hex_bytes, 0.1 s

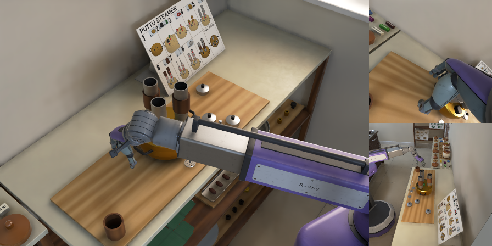R -188 941 800, 1 100 0, -62 1 78, 72, tips 15 4 122, 21 91 122, 4 91 123, -13 92 119, -28 91 103. Base. Camera 1148, -1 71 70, 100 1 0

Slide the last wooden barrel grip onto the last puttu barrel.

8DA75088D80080080037F800800800800800800800800800800800800800800800800800800
